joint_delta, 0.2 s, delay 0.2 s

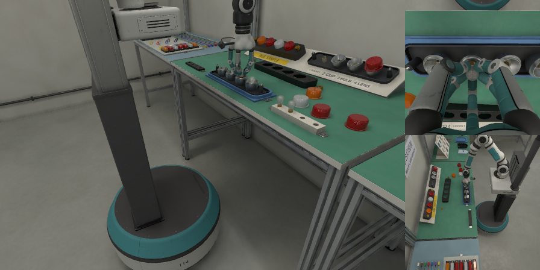R joints 8 34 131 0 15 -48, 430 -53 874, 0 0 -100, 77 64 0, 20, tips 0 -18 146, 16 -5 146, 10 14 146, -11 15 147, -17 -6 147. Torso joints 771. Base. Camera -92 -882 1167, 31 79 -53, 92 -40 -6

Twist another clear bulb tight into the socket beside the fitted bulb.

R500521492498489721485t500506497i493503496m496494496r504491495l509503496 B500500500
